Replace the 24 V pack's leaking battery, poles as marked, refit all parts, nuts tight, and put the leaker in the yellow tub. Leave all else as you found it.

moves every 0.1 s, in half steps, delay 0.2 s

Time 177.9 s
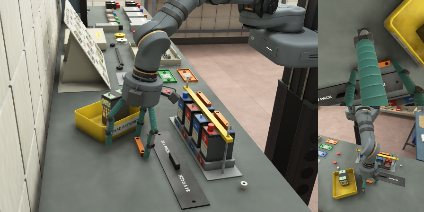C526 R487635462483599496430491570110e534534502

R500500500498500499478
hold
hold
hold
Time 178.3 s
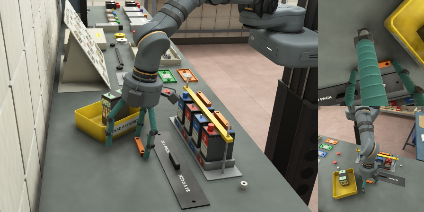C526 R487635462484599496430492571104e534534503

hold
hold
hold
hold
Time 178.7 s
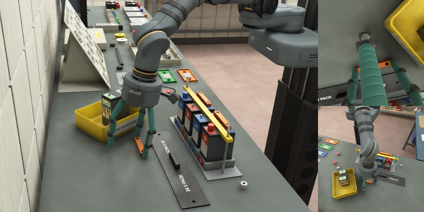C526 R487635462484599496430492571097e534534503

hold
hold
R503484500
R512464501
R532452508
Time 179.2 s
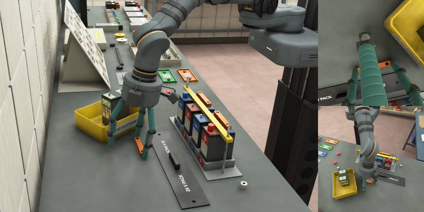C526 R487635462484599496430492571097e534533503

R553446511
R567442512
R577438515
R580440515
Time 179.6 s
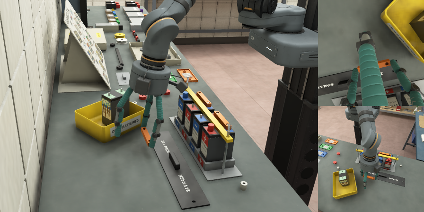C526 R495624463483598495430492571097e541517506

R580440515
R579440513
R574444512
R560458511503500500500
